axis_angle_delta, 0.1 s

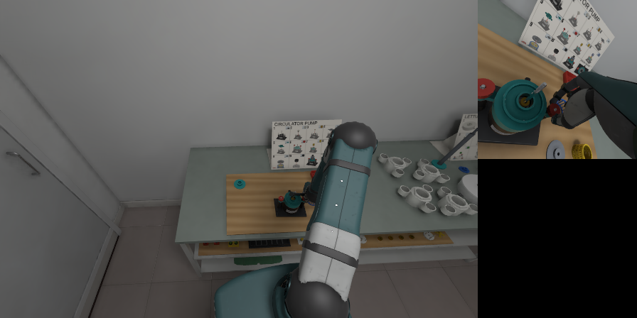R 497 -267 867, 0 0 -100, 84 -54 0, 5, tips 3 33 123, 22 61 125, 6 44 70. Camera 19 158 1739, 67 -12 -73, -18 -98 0

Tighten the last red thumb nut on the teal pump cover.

position: -0.1 -0.1 0.0; rotation: 0.57 -0.19 -0.80 0.2; gripper: 0.0; thumb: 1.6 1.5 -0.4; index: -0.3 -1.3 -0.5; middle: 0.0 0.0 0.0
